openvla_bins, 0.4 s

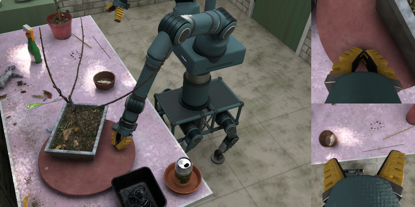R -235 -472 1703, -52 77 37, -46 -62 64, 87. L -157 174 1324, -38 87 30, -72 -48 49, 0. Camera 1086, 1 -72 -69

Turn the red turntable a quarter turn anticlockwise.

128 128 128 128 128 128 254 127 124 134 127 126 126 1
